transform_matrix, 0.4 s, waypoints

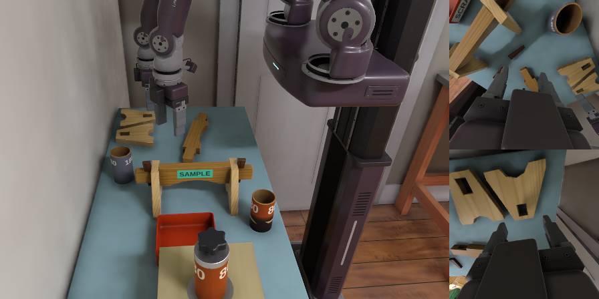R 482 -255 73, 0 0 -100, 9 -100 0, 77. L 410 57 160, 0 0 -100, 62 -78 0, 64. Base. Camera 381 890 644, -11 -82 -56, -99 11 4
right matrix: 0.996 0.094 0.005 0.482 0.094 -0.996 0.001 -0.255 0.005 -0.001 -1.000 0.073; gripper: 0.077
left matrix: 0.785 0.620 0.001 0.410 0.620 -0.785 -0.005 0.057 -0.002 0.004 -1.000 0.160; gripper: 0.064
base: 0.000 0.000 0.000

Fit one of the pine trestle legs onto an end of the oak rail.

right matrix: 0.996 0.086 0.003 0.483 0.086 -0.996 0.002 -0.253 0.004 -0.001 -1.000 0.012
left matrix: 0.785 0.620 0.000 0.410 0.620 -0.785 -0.004 0.057 -0.002 0.003 -1.000 0.160
